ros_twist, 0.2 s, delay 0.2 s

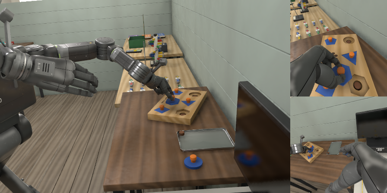R 461 -100 1174, -24 74 -63, 96 29 -2, 96, tips 15 -12 123, 21 106 124, 4 106 125, -13 107 122, -28 104 102. L 566 443 915, 54 11 -84, 21 -98 0, 8, tips 15 -30 124, 17 -60 125, 7 -45 63, -10 -42 56, -22 -42 51. Camera 878 -621 1377, -36 85 -38, 93 35 -8

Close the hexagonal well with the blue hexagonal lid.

right_twist: {linear: {x: 0.000, y: -0.002, z: 0.000}, angular: {x: 0.00, y: 0.00, z: 0.00}}
right_gripper: {position: 0.096}
right_thumb: {thumb_x: 0.000, thumb_y: 0.000, thumb_z: 0.000}
right_index: {index_x: 0.000, index_y: 0.000, index_z: 0.000}
right_middle: {middle_x: 0.000, middle_y: 0.000, middle_z: 0.000}
right_ring: {ring_x: 0.000, ring_y: 0.000, ring_z: 0.000}
right_little: {little_x: 0.000, little_y: 0.000, little_z: 0.000}
left_twist: {linear: {x: 0.060, y: -0.033, z: -0.036}, angular: {x: -0.01, y: 0.03, z: 0.03}}
left_gripper: {position: 0.000}
left_thumb: {thumb_x: 0.005, thumb_y: -0.002, thumb_z: -0.002}
left_index: {index_x: 0.000, index_y: 0.000, index_z: 0.000}
left_middle: {middle_x: 0.000, middle_y: 0.000, middle_z: 0.000}
left_ring: {ring_x: 0.000, ring_y: 0.000, ring_z: 0.000}
left_little: {little_x: -0.004, little_y: -0.004, little_z: -0.009}
